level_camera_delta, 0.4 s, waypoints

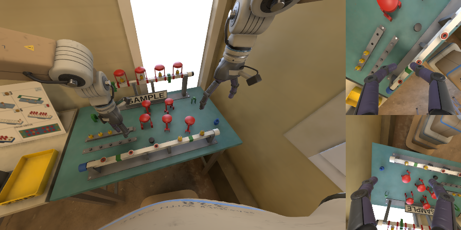R 161 279 315, -1 100 0, -90 0 -44, 117, tips 0 -67 147, 0 67 147. L -218 416 266, 0 100 -1, 83 0 -56, 29, tips 0 23 146, 0 -22 146. Base. Camera 587, 0 75 66, 100 0 0

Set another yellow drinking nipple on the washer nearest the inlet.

R469528491500422500472t500512499i500482499 L446518515500422500501t500500500i500499501 B500500501
